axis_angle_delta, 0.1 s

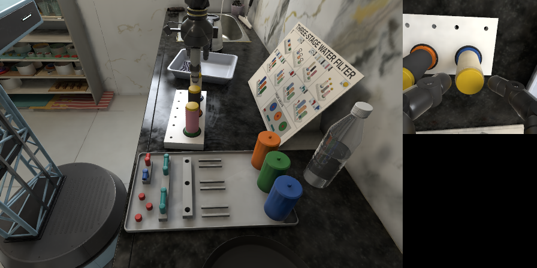R 683 91 144, 0 3 -100, 16 99 3, 49, tips 0 -37 175, 30 112 167, 0 35 178, -30 109 169. Base. Camera 618 -618 516, 9 72 -69, 99 -10 3

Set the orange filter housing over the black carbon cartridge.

position: 0.0 0.0 0.4; rotation: -0.04 -1.00 0.05 0.1; gripper: 5.0; thumb: 0.0 -0.1 0.0; index: 0.0 0.7 -0.5; middle: 0.0 0.0 0.0; ring: 0.0 1.4 -1.0
base: 0.0 0.0 0.0
